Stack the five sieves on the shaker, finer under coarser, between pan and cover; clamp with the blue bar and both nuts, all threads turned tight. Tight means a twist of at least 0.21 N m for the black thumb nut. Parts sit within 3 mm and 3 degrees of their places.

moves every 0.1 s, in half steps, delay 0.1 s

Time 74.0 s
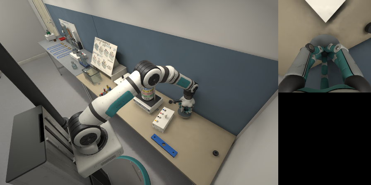C544 R570713407500600500573500568015t500485645i514495645m510512646r490512646l486495646e499592365

R474400520
R467400528
R463404533
R458406537
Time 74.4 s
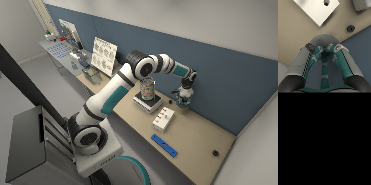C544 R564692412500600500573500569015t500485645i514495645m510512646r490512646l486495646e492579364

R454410537
R452412538
R448414540
R447416541i485506491m487486489r513484488
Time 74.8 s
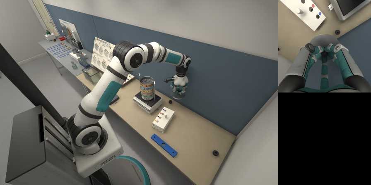C544 R553671422500600500573500568015t500485645i514495645m510512646r490512646l486495646e480566364

R442418541
R440420542
R438422541
R435428540
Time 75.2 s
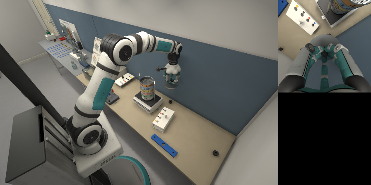C544 R542657430500600500573500568015t500485645i514495645m510512646r490512646l486495646e473560364

R431436537
R429448532
R428458526
R427472519
